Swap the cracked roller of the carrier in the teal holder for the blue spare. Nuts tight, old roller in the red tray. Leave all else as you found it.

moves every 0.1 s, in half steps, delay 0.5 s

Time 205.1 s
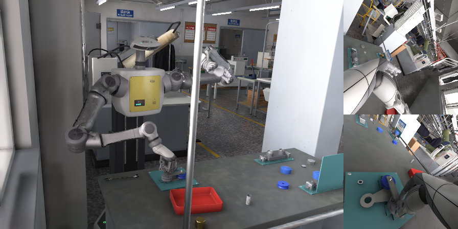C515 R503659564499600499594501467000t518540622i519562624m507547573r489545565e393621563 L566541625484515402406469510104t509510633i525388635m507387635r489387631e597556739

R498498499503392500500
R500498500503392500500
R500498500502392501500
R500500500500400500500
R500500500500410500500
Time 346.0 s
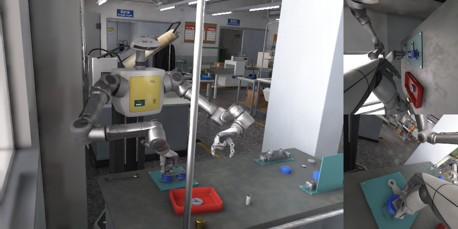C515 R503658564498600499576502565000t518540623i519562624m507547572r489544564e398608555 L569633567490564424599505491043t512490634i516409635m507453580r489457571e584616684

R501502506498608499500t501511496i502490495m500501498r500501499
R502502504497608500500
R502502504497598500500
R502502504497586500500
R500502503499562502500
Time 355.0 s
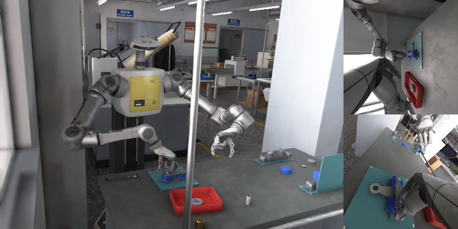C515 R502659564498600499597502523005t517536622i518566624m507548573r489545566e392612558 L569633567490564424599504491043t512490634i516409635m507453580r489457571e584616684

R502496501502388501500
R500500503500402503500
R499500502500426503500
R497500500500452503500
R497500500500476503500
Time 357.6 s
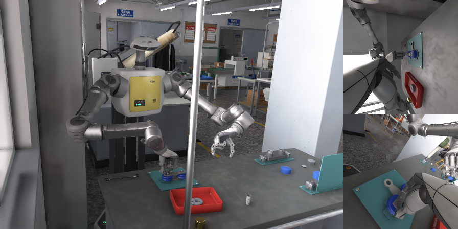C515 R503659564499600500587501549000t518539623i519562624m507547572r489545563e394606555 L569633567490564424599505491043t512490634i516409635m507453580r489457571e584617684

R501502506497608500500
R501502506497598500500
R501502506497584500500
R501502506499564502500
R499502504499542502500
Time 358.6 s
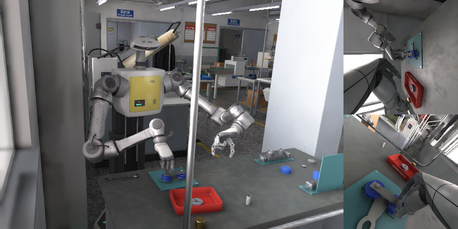C515 R503659564501600500537500407000t518539623i519562625m507548568r489547560e412642581 L569634567490564424599504491043t512490634i516409635m507453580r489457571e584617684

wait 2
R499500502500498500500t501510496i502491495m500501500
R499502504502494501500t501504498i501496498
R499502504502484501500t500499500i500501500m500499500
R498500503500468500500m500499500
R496498502500442500500t500498500i500501500
R496496502500418500500t500498500i500501500e423448449
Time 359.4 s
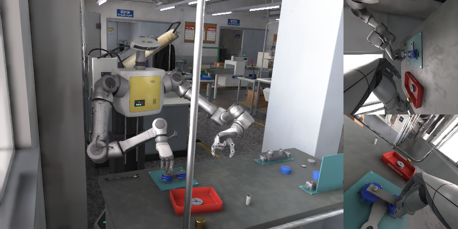C515 R503659564501600500531499405000t518539623i519561625m507548568r489547560e413643582 L569634567490564424599504491043t512490634i516409635m507453580r489457571e584617684

R496496499502396501500t500497500i500502500
R496494499503384500500t499497500i499504500
R497494498504378498500
R498494499504376498500t500499500m500500503r500499503
R498494499504376498500i500500499m500499506r500498506
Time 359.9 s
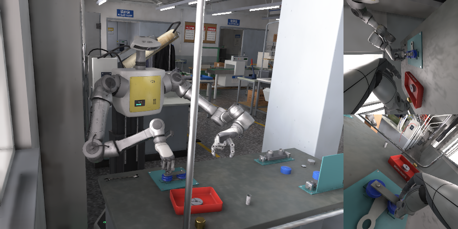C515 R503659565500600500553500415001t518538622i519563625m507548568r489547560e407640578 L569634567490564424599505491043t512490634i516409635m507453580r489457571e584617684

R498494499505378496500i500499499m500498508r500497507e541402443
R498494499504380498500t500501500m500500507r500498507
R502494501504376498500i500499500m500501505r500499505
R502494501503376500500m500501504
R502494501504378501500r500500502
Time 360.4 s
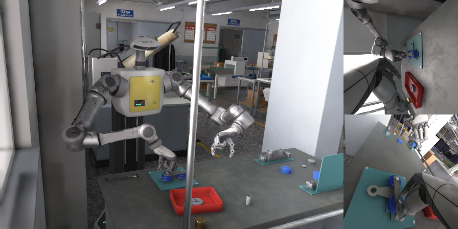C515 R503659565498600499600502501006t517535622i518567625m507548569r489546561e391615560 L569633567490564424599504491043t512490634i516409635m507453580r489457571e584616684

R502496501503386502500
R500498503502402501500
R500500503499428502500
R499502502499452502500
R497500500499476502500
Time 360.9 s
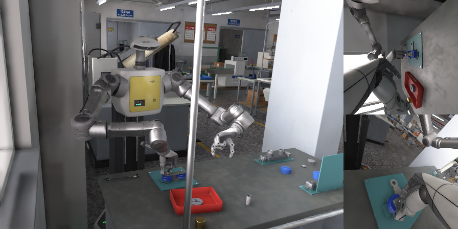C515 R502659564501600499534501594005t517536622i518566624m507547579r489543570e414598550 L569634567490564424599504491043t512490634i516409635m507453580r489457571e584616684

hold
R497498500499498502500
hold
R499498502t500502500i500498500
R500498503500502500500t501505500i501495500
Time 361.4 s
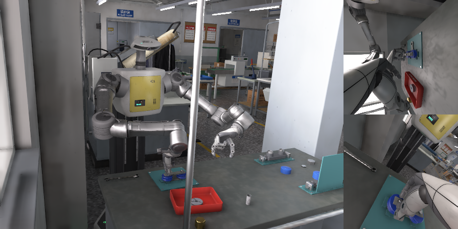C515 R503659564501600500468500595004t517536622i518566624m507547580r489543571e430597551 L569634567490564424599504491043t512490634i516409635m507453580r489457571e584616684

R499498504t501505500i501495500
R498498503500502500500t501505500i501494500
R498498503500506500500t500502499i500498499
R498500503500516500500t501506498i501495497m500500499r500500498
R497500500500528500500m500500497r500500497
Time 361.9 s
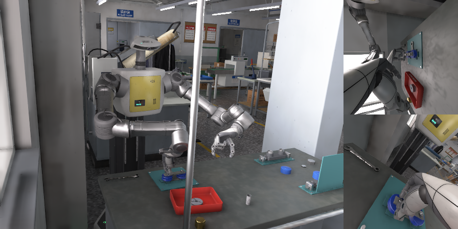C515 R503659564500600500466500594003t517537622i518565624m507547580r489543571e431597551 L569634567490564424599504491043t512490634i516409635m507453580r489457571e584616684

R496500502500550500500m500500496r500500497
R496500502500572500500r500500497e438508493
R496500502498590499500m500500497r500501497
R495500504498602499500t501507498m500500497
R496500505501606498500t501507497i501494497m500500497r500501498
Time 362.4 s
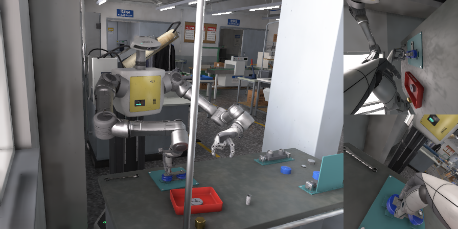C515 R503659564500600500474500597000t518539623i519562624m507547579r489543570e428597551 L569634567490564424599505491043t512490634i516409635m507453580r489457571e584616684

R496500505501608498500t501508497m500500497r500501498
R498502503500608497500t501509497i501493497r500501497
R498502503500608497500t501510496i501492496m500501498
R498502503500608497500e446568542
R498502503500608497500t501511496i501491496m500501498r500501498
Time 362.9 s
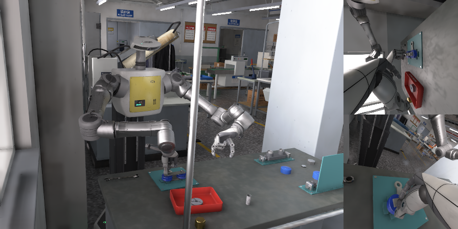C515 R503659564499600499546501589000t518539623i519562624m507547574r489544566e407600550 L569634567490564424599504491043t512490634i516409635m507453580r489457571e584617684

R499502504498610499500
R500502503498610499500t501510496m500501498r500501498
R502502504498608499500
R502502504497606500500
R502502504497598500500
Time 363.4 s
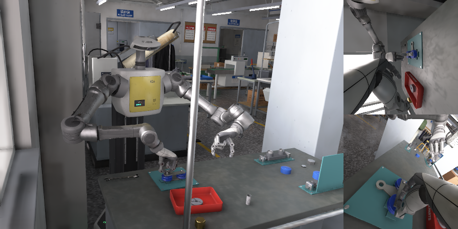C515 R503659564499600500599501513000t518540622i519562624m507548571r489545563e390612559 L569633567490564424599504491043t512490634i516409635m507453580r489457571e584616684

R502502504497586500500
R500502503499564502500
R500502503499542502500
R499502502499522502500
hold
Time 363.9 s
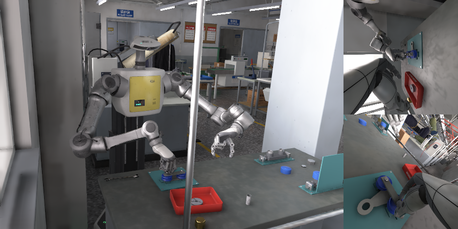C515 R503659564500600501568501426000t518540622i519562624m507549568r489546560e403635574 L569633567490564424599504491043t512490634i516409635m507453580r489457571e584616684

hold
R497498500500500500500
hold
hold
hold
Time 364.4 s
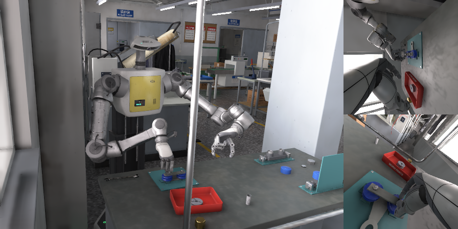C515 R503659565500600500531500405000t518540622i519562624m507549568r489546560e413641580 L569634567490564424599504491043t512490634i516409635m507453580r489457571e584616684

R499500502500498500500t501509496i501492496
R500502503500496500500t500504499i500497499
R500502503500484500500t500499500i500501500
R498502503500470500500
R497500500500446500500i500501500
R497496500500424500500t500498500i500501500e430452454
R496494499500404500500t500497500i500503500
R496492499501392498500t500497500
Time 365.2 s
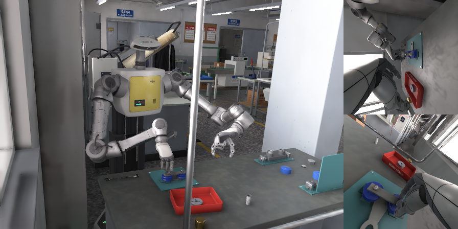C515 R503659565500600500536500407000t518540622i519563624m507549568r489546560e412641579 L569633567490564424599504491043t512490634i516409635m507453580r489457571e584616684

R496494499504386498500i500501500m500499503r500499503
R497494500504386498500m500499506r500499506
R498494499504386498500m500500506r500499506
R498494499504388498500m500500506r500499506
R498494499504396498500m500499505r500498505
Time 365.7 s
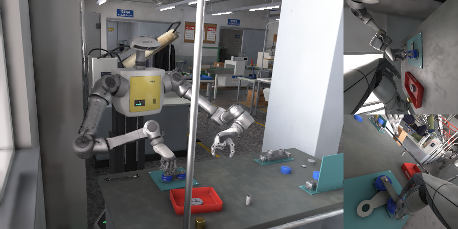C515 R503659565498600499588501453005t517536622i519566624m507549568r489546560e395627568 L569633567490564424599504491043t512490634i516409635m507453580r489457571e584616684

R500496500504410498500m500499504
R500498503504434498500r500499502
R500500503503454500500m500500502
R499500502500476500500
R499498502500492500500
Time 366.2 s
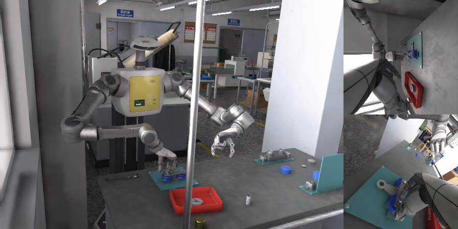C515 R502659564499600499587501549005t517535622i519566624m507548577r489544569e395600552 L569634567490564424599504491043t512490634i516409635m507453580r489457571e584616684

hold
hold
hold
hold
hold
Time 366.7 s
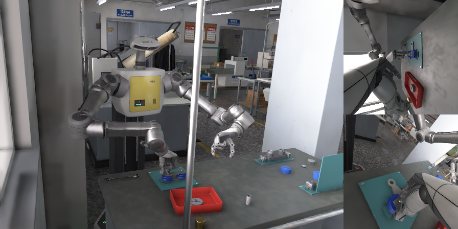C515 R503659564500600500565500576005t517535622i519566624m507547580r489543571e402597550 L569634567490564424599504491043t512490634i516409635m507453580r489457571e584616684

R499500502
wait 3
Rt501504500i500497500
R500498503500502500500t501505500i500495500
Rt501505500i500495500
R499498502500504500500t501505500i500501500
R499498502500514500500t501504498i501497498m499500499
R499498502500526500500t500505497i501494497m500500497r500501498
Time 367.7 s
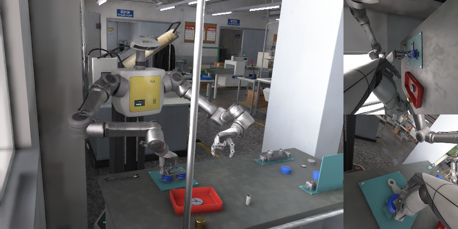C515 R503660564500600500565500576004t517536623i519565624m507547580r489543571e402598550 L569634567490564424599504491043t512490634i516409635m507453580r489457571e584616684

R499500504500546500500m500500496r500500497
R499500504497564500500t500505499r500500497
R498500503498580499500t501507499i501494498m500500497r500500497e455540523
R499500502498590499500t501508498i501493497m500500497r500500497
R499500502498594499500
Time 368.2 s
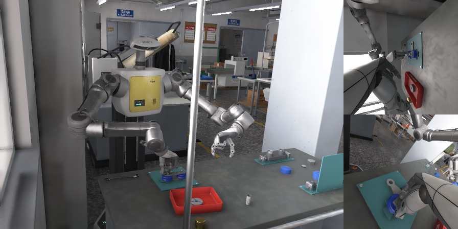C515 R503659564500600500572500569000t518540622i519563624m507547579r489543571e400598550 L569634567490564424599504491043t512490634i516409635m507453580r489457571e584616684

R500502503498594499500t501508497i502491496m500500497r500501497e496596552
R500502503498596499500t501509496i502490495m500500497
R500502503498598499500t501510496m500500497r500501497
R500502503498596499500t501510496m500500497
R500502503497594500500t501510496m500501497r500501498
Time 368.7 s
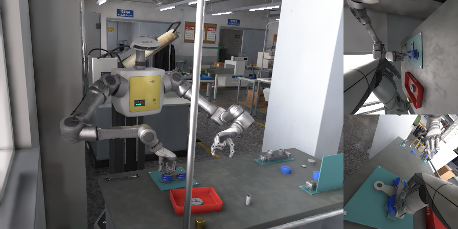C515 R503659564499600500600501505000t518540623i519563624m507547574r489543566e390609557 L569633567490564424599504491043t512490634i516409635m507453580r489457571e584616684

R500502503499586502500
R500502503499574502500
R500502503499556502500t501510496r500501499e561528529
R500502503499538502500
R499502502499520502500
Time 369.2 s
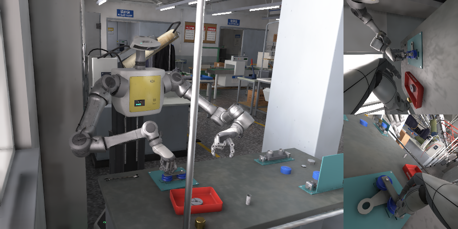C515 R503659564501600500569500428000t518540622i519563624m507548569r489545562e400632571 L569633567490564424599504491043t512490634i516409635m507453580r489457571e584616684

hold
hold
R499502502500498503500t500507497i501492496
R499502502500494503500t500503499i500497499
R499500502500482500500t500499500i500501500
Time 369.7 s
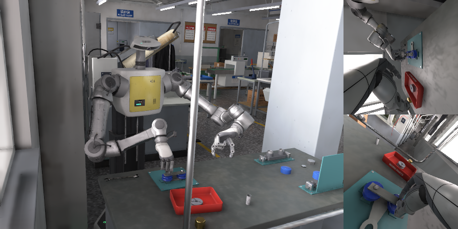C515 R503659564501600500531500405000t518540622i519563624m507548568r489546560e412640578 L569634567490564424599504491043t512490634i516409635m507453580r489457571e584616684

R498500503500468500500
R496500502502444501500t500499500i500502500
R497498500502420501500t500498500e428448453
R496496499501400498500t500497500i500503500
R496496499501388498500
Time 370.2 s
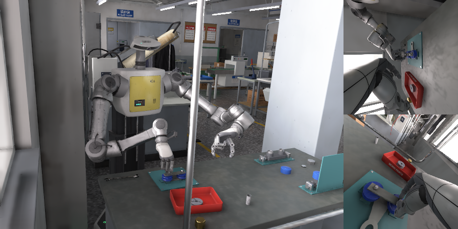C515 R503659564500600500536500407000t518539622i519563624m507548568r489546560e411639577 L569634567490564424599505491043t512490634i516409635m507453580r489457571e584616684

R497494498501382498500t500498500m500499502r500499502
R498494499504380498500i499500500m500499506r500499505
R498494499504382498500t500499500i500499500m500498508r500497507
R498494499504386498500m500499508r500498507
R500494497504400498500m500500506r500499505
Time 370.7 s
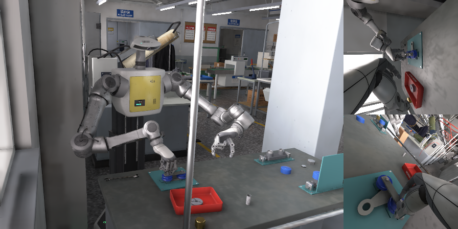C515 R503660565499600499590501456004t517537622i519567624m507548568r489546560e394625566 L569633567490564424599504491043t512490634i516409635m507453580r489457571e584616684

R500494500504418498500m500500502r500500503
R500494503503440500500m500501502
R500494503503460500500r500500501
R500496500500480500500
R499500502500492500500
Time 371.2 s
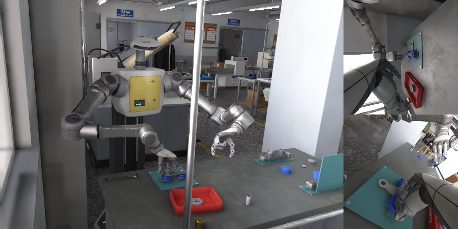C515 R502660564499600499585501553004t517535622i519566624m507546578r489543569e396597551 L569634567490564424599504491043t512490634i516409635m507453580r489457571e584616684

hold
R499500502
hold
hold
hold
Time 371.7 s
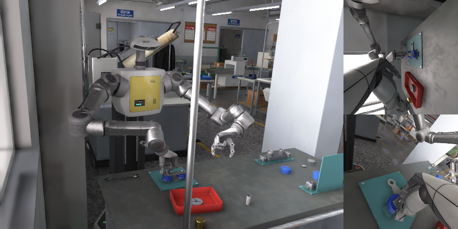C515 R503659564500600500564500577005t517535622i519566624m507547580r489544571e403595549 L569634567490564424599504491043t512490634i516409635m507453580r489457571e584616684

Rt500503500i500497500
R502498501t501505500i500495500
R502498501500502500500i500495500
R499500502500504500500t501505500i500499500
R499500502t500503499i501496498
R499500502500504500500t500505498i501494497m499500498r500500499
Rt500505498i501493497r500500498
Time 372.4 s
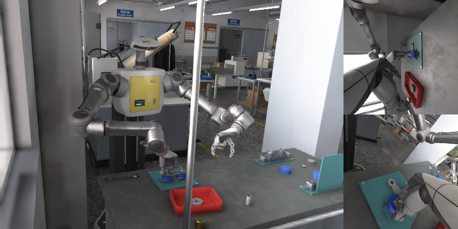C515 R503659564500600500564500577003t517537622i519565624m507547580r489544571e403595549 L569634567490564424599504491043t512490634i516409635m507453580r489457571e584616684

R499500502500504500500i501494498m500500497r500500497
R499500502500510500500
R498500503500518500500t500507498i501493497m500500498
R498500503500530500500i501492497m500500498r500501499
R499500502498538499500t501508497i501492496m500500498r500501498
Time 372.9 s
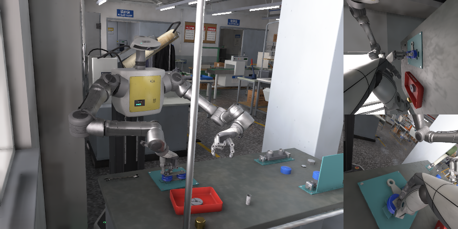C515 R503659564500600500566500575000t518540622i519563624m507547579r489544570e403595549 L569634567490564424599504491043t512490634i516409635m507453580r489457571e584616684

R499500502498542499500t501509497i502491496m500500498
R499500502500544500500t501510496i502490495
R499500502500544500500t501511496m500500499r500500499
R498500503498544499500t501512495i501489494m500500499
R498500503498544499500
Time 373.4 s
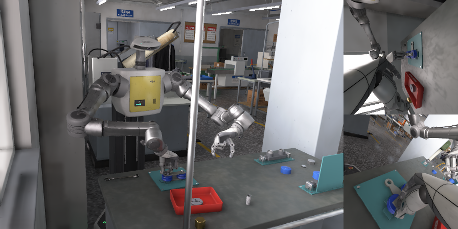C515 R503659564500600500578500563000t518539622i519562624m507547576r489544567e398596550 L569634567490564424599504491043t512490634i516409635m507453580r489457571e584616684

R499500502500544500500t501513495i502487494m500500499r500500499
R499500502500544500500t502514494i503487493m500500498r500501498
R499500502498544499500t502515494i503486493
R499500502498544499500t502516494i503485492
R500500503500544500500t502516493r500500499
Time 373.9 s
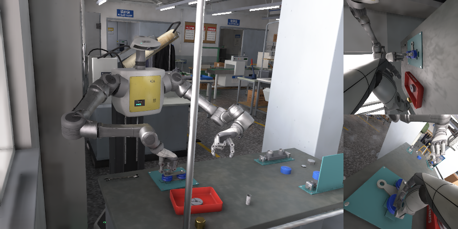C515 R503659564500600500596500529000t518539622i519562624m507547574r489545565e392602553 L569634567490564424599504491043t512490634i516409635m507453580r489457571e584616684

R500502503500542500500t502517493i502484491m500501499
R500502503497542500500t502517492i501483490
R499502504499544502500t502518491m500501499r500500499
R501502506500544500500t503519491i495484490m500500499
R500502503500544500500t503520491r500501499
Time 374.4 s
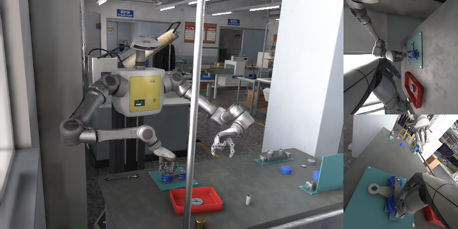C515 R503659564500600500599500490000t518540623i521562624m507547572r489545563e390612559 L569633567490564424599504491043t512490634i516409635m507453580r489457571e584616684

R500502503499544502500t504521490i499482489m500500498
R499502502499542502500
R499502502499542502500t504523489r500500499
R497502500499544502500
R499502502499544502500
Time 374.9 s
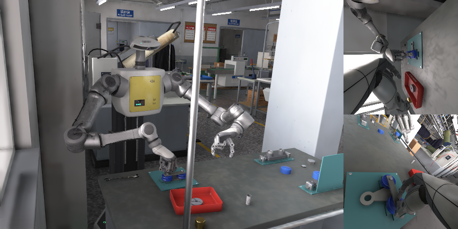C515 R503659564500600501588500453000t518539623i523561624m507548570r489545562e394623565 L569634567490564424599504491043t512490634i516409635m507453580r489457571e584616684

R499502502499544502500
R499502502499544502500
R499502502499540502500
R499502502500538500500e538516516
R499502502500534500500
